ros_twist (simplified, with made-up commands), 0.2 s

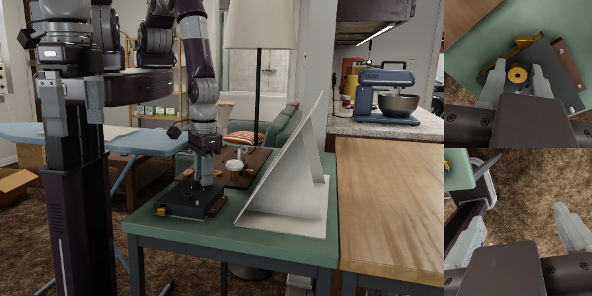R 189 -477 248, 1 1 -100, 0 -100 -1, 94. L 314 -146 49, 0 0 -100, 63 -77 0, 33. Base. Camera 532 -983 352, -19 95 -25, 98 20 1

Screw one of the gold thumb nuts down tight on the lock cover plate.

right_twist: {linear: {x: 0.000, y: 0.000, z: 0.000}, angular: {x: 0.00, y: 0.00, z: 0.00}}
right_gripper: {position: 0.094}
left_twist: {linear: {x: 0.002, y: 0.001, z: 0.000}, angular: {x: 0.01, y: 0.01, z: 2.06}}
left_gripper: {position: 0.033}
cmd_vel: {linear: {x: 0.000, y: 0.000}, angular: {z: 0.00}}
